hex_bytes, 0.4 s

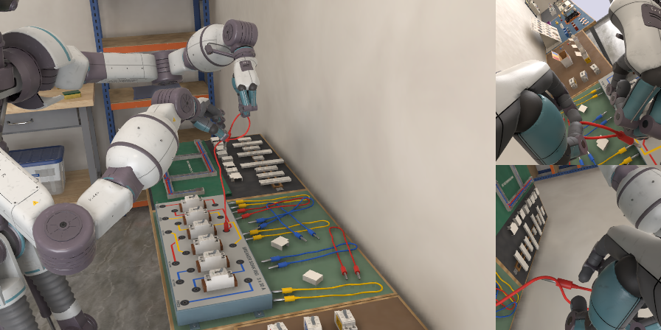R -80 500 1475, 70 66 28, -15 -24 96, 12, tips 24 36 133, 26 81 135, 8 55 93. L -23 465 1493, 0 100 -4, -25 4 97, 0, tips 25 -49 133, 28 -65 135, 8 -56 79. Base. Camera 843, -1 38 92, 100 4 0

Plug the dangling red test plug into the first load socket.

800800800800800800E60800800800800800800800800800800800800800800800FFF800800800800800800800800800800800800
